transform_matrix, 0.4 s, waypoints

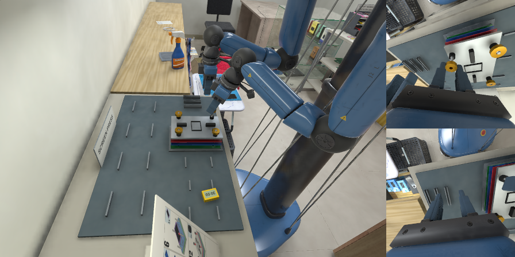R 336 -209 128, 0 0 -100, -1 100 0, 39. L 328 -70 128, 30 -16 -94, 46 89 0, 26. Base. Camera 470 555 593, -9 -73 -68, -100 6 6
right matrix: -1.000 -0.014 0.002 0.336 -0.014 1.000 -0.002 -0.209 -0.002 -0.002 -1.000 0.128; gripper: 0.039
left matrix: -0.833 0.463 0.302 0.328 0.436 0.886 -0.156 -0.070 -0.340 0.001 -0.940 0.128; gripper: 0.026
base: 0.000 0.000 0.000

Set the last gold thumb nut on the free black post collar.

right matrix: -1.000 -0.014 0.002 0.336 -0.014 1.000 -0.003 -0.209 -0.002 -0.003 -1.000 0.128
left matrix: -0.818 0.492 0.297 0.328 0.462 0.871 -0.168 -0.070 -0.341 0.000 -0.940 0.119; gripper: 0.018
